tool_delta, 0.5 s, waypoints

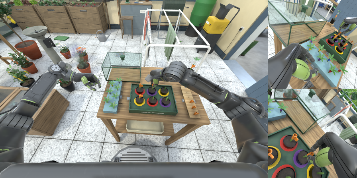R 117 444 386, 0 100 3, -28 -3 96, 0, tips 15 36 124, 16 56 126, 6 45 63, -10 42 56, -22 42 51. L -227 460 375, 65 53 -54, -57 -14 -81, 10, tips 15 -29 124, 16 -64 125, 6 -43 75, -10 -40 66, -21 -39 60. Base. Head 0 52. Camera 549, 0 78 62, 100 0 0

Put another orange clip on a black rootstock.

R500500503501500500500t501512496i502488496m500499500r500500500l501499500 L500500500500500500501t500499500i500500500m500500500r500500501l500500500 B500500500 E500500
